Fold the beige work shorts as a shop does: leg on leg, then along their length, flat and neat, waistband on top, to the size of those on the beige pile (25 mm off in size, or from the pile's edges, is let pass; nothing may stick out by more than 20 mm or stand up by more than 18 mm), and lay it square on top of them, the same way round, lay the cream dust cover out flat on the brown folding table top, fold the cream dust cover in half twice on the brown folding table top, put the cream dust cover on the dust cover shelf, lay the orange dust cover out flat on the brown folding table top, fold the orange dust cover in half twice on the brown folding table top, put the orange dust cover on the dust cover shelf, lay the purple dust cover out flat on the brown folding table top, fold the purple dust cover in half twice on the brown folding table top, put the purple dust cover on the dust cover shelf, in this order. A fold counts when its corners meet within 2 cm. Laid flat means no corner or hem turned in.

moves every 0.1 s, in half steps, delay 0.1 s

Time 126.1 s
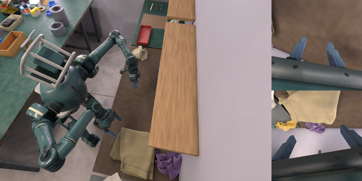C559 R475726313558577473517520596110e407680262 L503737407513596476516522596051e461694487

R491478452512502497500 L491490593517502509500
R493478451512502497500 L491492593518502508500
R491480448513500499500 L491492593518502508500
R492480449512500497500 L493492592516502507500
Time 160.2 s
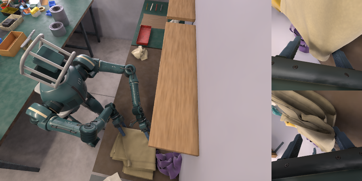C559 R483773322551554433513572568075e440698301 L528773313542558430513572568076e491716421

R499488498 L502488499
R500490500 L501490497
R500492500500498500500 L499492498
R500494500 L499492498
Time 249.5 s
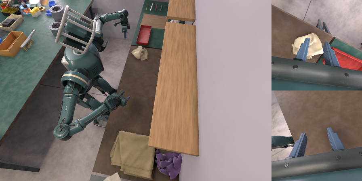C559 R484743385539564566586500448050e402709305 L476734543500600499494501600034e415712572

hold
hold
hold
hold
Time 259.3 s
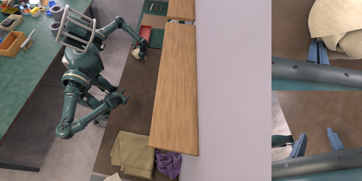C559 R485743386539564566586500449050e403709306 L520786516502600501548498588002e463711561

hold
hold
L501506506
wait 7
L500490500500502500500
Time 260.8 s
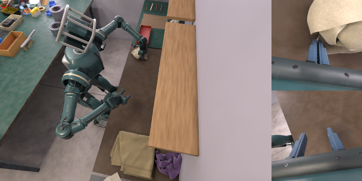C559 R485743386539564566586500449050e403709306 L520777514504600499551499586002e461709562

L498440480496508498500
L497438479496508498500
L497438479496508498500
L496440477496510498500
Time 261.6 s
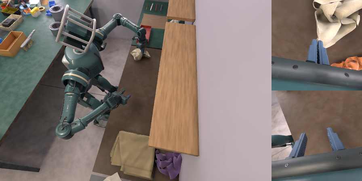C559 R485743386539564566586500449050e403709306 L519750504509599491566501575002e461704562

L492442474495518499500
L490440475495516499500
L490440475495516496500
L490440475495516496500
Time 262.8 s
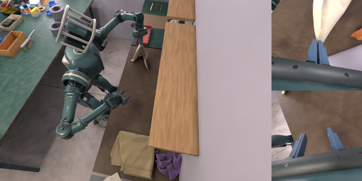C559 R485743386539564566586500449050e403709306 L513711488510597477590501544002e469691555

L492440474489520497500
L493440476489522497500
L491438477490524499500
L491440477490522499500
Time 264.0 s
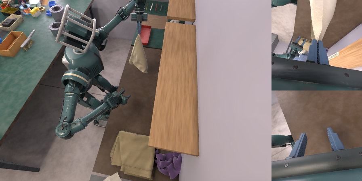C559 R485743386539564566586500449050e403709306 L508673474496587451600501494002e477679543

L496480493495510499500
L498488497
hold
L500500500
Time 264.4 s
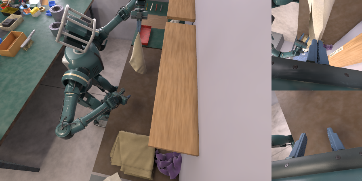C559 R485743386539564566586500449050e403709306 L507671473495587450600500491002e478678541

hold
hold
hold
hold
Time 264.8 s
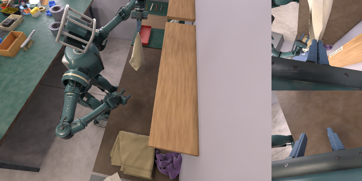C559 R485743386539564566586500449050e403709306 L507671473495587450600500491002e478678541

hold
hold
hold
hold
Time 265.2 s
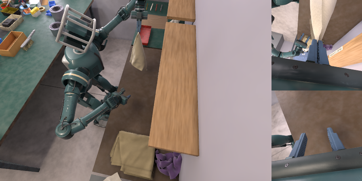C559 R485743386539564566586500449050e403709306 L507671473495587450600500491002e478678541

hold
hold
hold
hold
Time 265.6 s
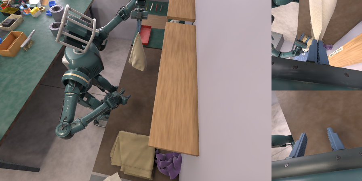C559 R485743386539564566586500449050e403709306 L507671473495587450600500491002e478678541

hold
hold
hold
hold
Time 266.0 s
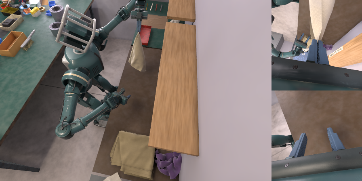C559 R485743386539564566586500449050e403709306 L507671473495587450600500491002e478678541

hold
hold
hold
hold
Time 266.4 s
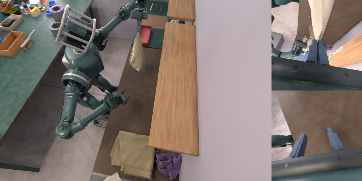C559 R485743386539564566586500449050e403709306 L507671473495587450600500491002e478678541

hold
hold
hold
hold
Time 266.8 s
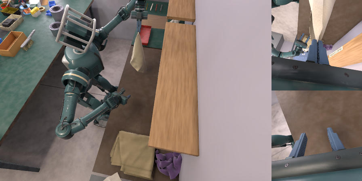C559 R485743386539564566586500449050e403709306 L507671473495587450600500491002e478678541

hold
hold
hold
hold
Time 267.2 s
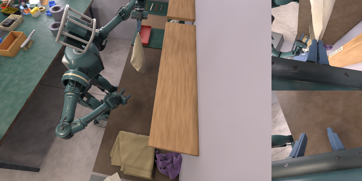C559 R485743386539564566586500449050e403709306 L507671473495587450600500491002e478678541

hold
hold
hold
hold
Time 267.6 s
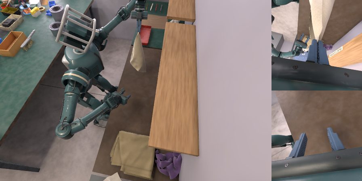C559 R485743386539564566586500449050e403709306 L507671473495587450600500491002e478678541

hold
hold
hold
hold
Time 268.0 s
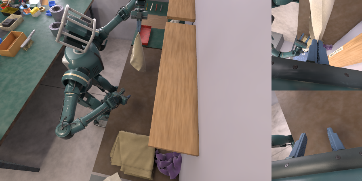C559 R485743386539564566586500449050e403709306 L507671473495587450600500491002e478678541

hold
hold
hold
hold
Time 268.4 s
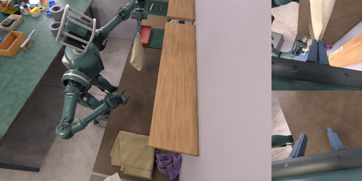C559 R485743386539564566586500449050e403709306 L507671473495587450600500491002e478678541

hold
hold
hold
hold
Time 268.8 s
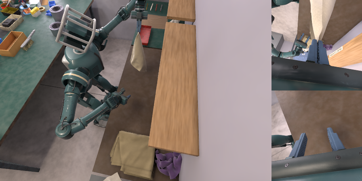C559 R485743386539564566586500449050e403709306 L507671473495587450600500491002e478678541

hold
hold
hold
hold
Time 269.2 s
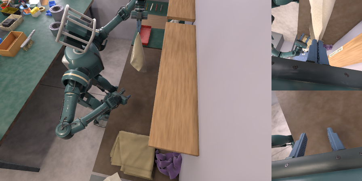C559 R485743386539564566586500449050e403709306 L507671473495587450600500491002e478678541

hold
hold
hold
hold
R500500504 L500500500501494502500
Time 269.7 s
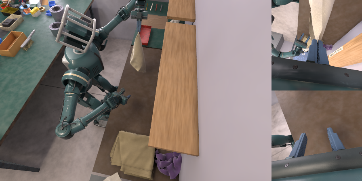C559 R485743386539564566586500449050e403709306 L507671473495587450600500491002e478678541

R503498510502500499500 L503500501501488502500
R504496514503498498500 L503500501499482503500
R504496519505498497500 L503500501500478504500
R505498520505500497500 L504500502500474504500
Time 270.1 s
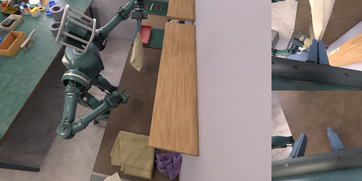C559 R485742389539562568586500450050e404710306 L508671473500587450600503504002e477678542

R505498520505500497500 L504500502500474504500
R504496519505498497500 L504500502500474504500
R504496519505498497500 L504500502501474506500
R505496520505500497500 L504500502503474505500
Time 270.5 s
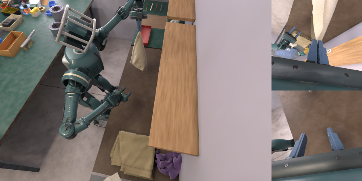C559 R486742393540559570587500450050e407711306 L509671474506587451597507524002e476678544

R503498521505500497500 L504502502502474503500e488490507
R502498520505498497500 L504502502500474504500
R504496519505498497500 L502500503500476504500
R507496519505500497500 L502500503500476504500
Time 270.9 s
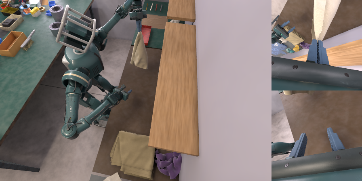C559 R487741398541555573587500451050e410712306 L509671475512588454590509542002e474676545

R505498520505500497500 L502502503500474504500
R503496521505498497500 L502502503500474504500
R503496521503498498500 L504502502500474504500
R505496520503500498500 L504500502502474503500
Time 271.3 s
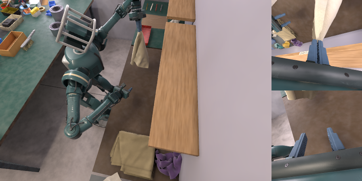C559 R488740402541552575588501452050e413714307 L510672475518589457580512559002e473675546

R505496520505500497500 L502500503502474503500
R505496520505498497500 L501500502500474504500
R505498520505498497500 L502502503500476504500
R505498520505500497500 L502502503498476504500
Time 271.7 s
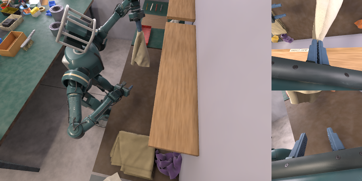C559 R489740407541548577588500453050e417716308 L510672476523589462566514574002e472674546

R504498519505500497500 L501500502493476504500
R502496520 L501500502491476505500
R504496519503500498500 L501500502491476505500e488498511
R506496518505500497500 L503500501489476504500
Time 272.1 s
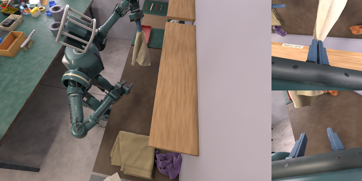C559 R490739411542545579588500453050e420717309 L511672476527588462551520583002e470674547

R504498519505498497500 L503500501489476504500
R504498519505498497500 L501502502490476503500
R504496519 L501500502490476503500
R504496519503500498500 L501500502490476503500
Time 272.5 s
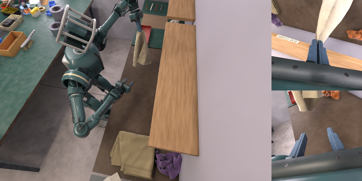C559 R491738415542541581589500453050e423719310 L511672477532586460534529589002e468675549

R506496518505500497500 L501500502490478503500
R506496518505500497500e515504505 L503500501490476503500
R504496519503498498500e516500504 L502502503491476505500
R504496519503498498500 L501502502490476506500
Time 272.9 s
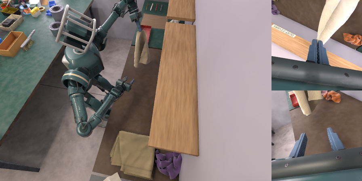C559 R491737419542538582589500454050e427720311 L511672477537584460517536592002e467675551

R504498519505500497500 L503502501489476504500
R504498519505500497500 L501500502490476503500
R504496519505498497500 L502500503490476503500
R506496518 L502500503490478503500
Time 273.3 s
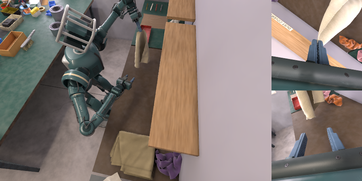C559 R492737423543534584589500455050e430722313 L512673478542582461499543590002e466676552

R504496519503500498500 L501502502491478505500
R504496519506500499500 L501502502491476505500
R504496519506500499500 L501500502490476503500
R505498516503500498500 L499500503490478503500
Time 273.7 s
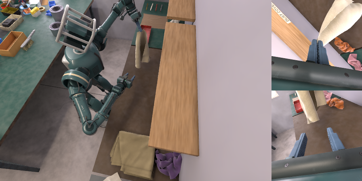C559 R493736428543530585589501455050e433725315 L512673478546581463482549585002e465676553

R505498513503500498500 L499502503492482502500e490496506
R504498511 L501502502495486503500
R502498508502500499500 L501500502497490502500
hold
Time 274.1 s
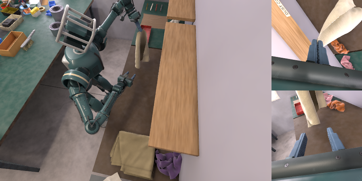C559 R494736430543528586589501455050e435727317 L512673479549580465472553580002e464675553

R498500501
hold
hold
hold
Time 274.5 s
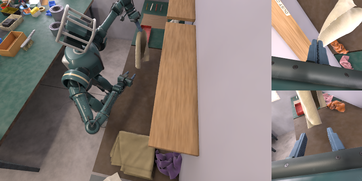C559 R494736430543528586589501455050e435727317 L512673479549580465471553580002e464675553

hold
hold
hold
hold
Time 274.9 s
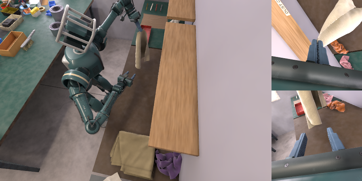C559 R494736430543528586589501455050e435727317 L512673479549580465472553580002e464675553

hold
hold
hold
hold
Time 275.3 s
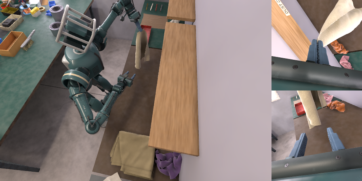C559 R494736430543528586589501455050e435727317 L512673479549580465472553580002e464675553

hold
hold
hold
hold
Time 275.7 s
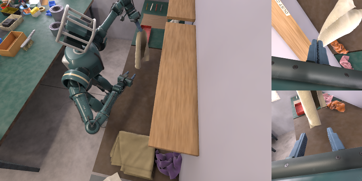C559 R494736430543528586589501455050e435727317 L512673479549580465472553580002e464675553

hold
hold
hold
hold
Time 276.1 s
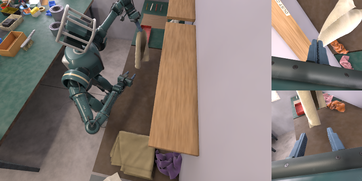C559 R494736430543528586589501455050e435727317 L512673479549580465472553580002e464675553

hold
hold
hold
hold
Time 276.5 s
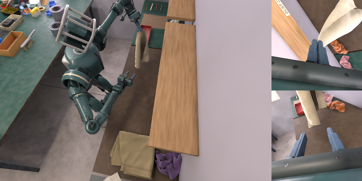C559 R494736430543528586589501455050e435727317 L512673479549580465472553580002e464675553

hold
hold
R510500506498498501500
R520498511496496500500
R531498517494494501500
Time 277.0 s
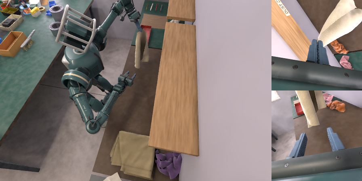C559 R496735431542529586590500456050e438726318 L512673479549580465472553580002e464675553

R537498520495492503500
R541496523493492504500
R539498524492492502500
R538498526492492502500
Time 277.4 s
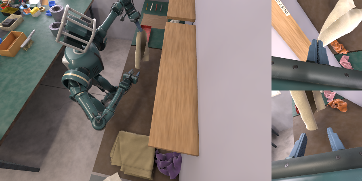C559 R504735437536535587593500462050e448724324 L512673479549580465472553580002e464675553

R537498527492492502500e544488532
R536496530492492502500
R536498530492492502500
R535498533492492502500
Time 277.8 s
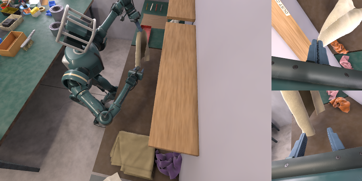C559 R512734443529541587595500468050e457722332 L512673479549580465472553580002e464675553

R533498534492492502500
R528498532492492502500
R522500526492494502500
R518500520495496503500
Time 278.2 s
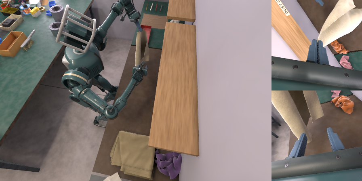C559 R518734450523546586597500474050e465721341 L512673479549580465472553580002e464675553

R512500514497498502500
R506500506
R501500502
hold
